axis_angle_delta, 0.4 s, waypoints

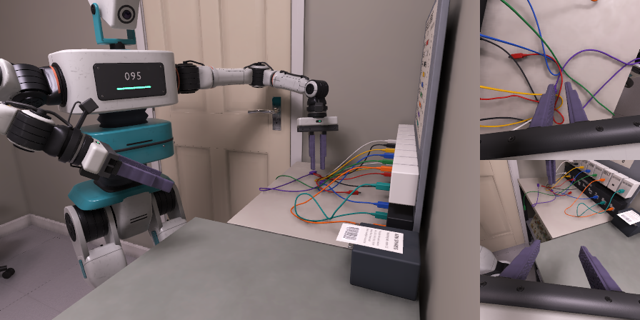R 400 -81 966, 18 82 -54, 98 -21 0, 80. L 438 487 872, 13 -12 -98, -69 -72 0, 21. Base. Camera 1013 -391 1193, -71 64 -27, 68 73 -4

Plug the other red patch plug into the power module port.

right position: 0.0 0.0 0.0
left position: 0.2 -0.5 -5.2; rotation: 0.32 0.28 -0.91 12.6; gripper: 1.6
base: 0.0 0.0 0.0
